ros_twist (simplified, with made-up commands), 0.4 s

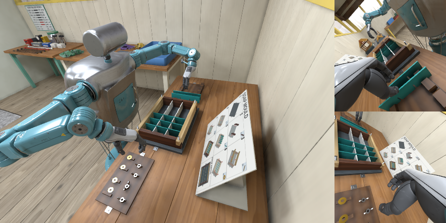R 424 -345 172, 0 0 -100, 82 57 0, 52, tips 15 13 124, 21 80 125, 4 80 125. L 459 301 103, 0 -9 -100, 0 100 -9, 23, tips 15 -28 124, 21 -66 126, 4 -66 125. Base. Camera 726 -631 660, -33 71 -63, 93 37 -7

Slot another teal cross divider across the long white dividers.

right_twist: {linear: {x: 0.000, y: 0.000, z: 0.000}, angular: {x: 0.00, y: 0.00, z: 0.00}}
right_gripper: {position: 0.052}
right_thumb: {thumb_x: 0.000, thumb_y: 0.000, thumb_z: 0.000}
right_index: {index_x: 0.000, index_y: 0.000, index_z: 0.000}
right_middle: {middle_x: 0.000, middle_y: 0.000, middle_z: 0.000}
left_twist: {linear: {x: -0.001, y: 0.005, z: -0.039}, angular: {x: 0.00, y: 0.00, z: 0.00}}
left_gripper: {position: 0.023}
left_thumb: {thumb_x: 0.000, thumb_y: 0.000, thumb_z: 0.000}
left_index: {index_x: 0.000, index_y: 0.000, index_z: 0.000}
left_middle: {middle_x: 0.000, middle_y: 0.000, middle_z: 0.000}
cmd_vel: {linear: {x: 0.000, y: 0.000}, angular: {z: 0.000}}
